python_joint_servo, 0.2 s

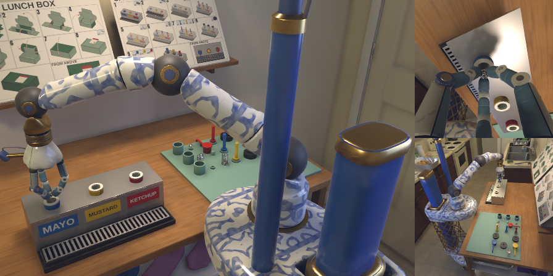R joints -42 51 27 60 -21 74 120, 398 491 155, 0 1 -100, 59 -80 -1, 10, tips 0 -13 147, 12 7 147, -11 6 146. Torso joints 577. Base. Camera -550 630 790, 73 -49 -47, -54 -84 2
arm.servo_j([-0.733, 0.890, 0.476, 1.043, -0.373, 1.283, 2.092])
arm.gripper.move(0.010)
arm.move_thumb(0.000, -0.013, 0.147)
arm.move_index(0.012, 0.007, 0.147)
arm.move_middle(-0.011, 0.006, 0.146)
torso.move(0.577)
base.move(0.000, 0.000, 0.000)

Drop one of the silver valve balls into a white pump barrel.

arm.servo_j([-0.733, 0.895, 0.472, 1.062, -0.374, 1.259, 2.096])
arm.gripper.move(0.000)
arm.move_thumb(0.000, -0.003, 0.142)
arm.move_index(0.001, -0.001, 0.141)
arm.move_middle(0.000, 0.000, 0.140)
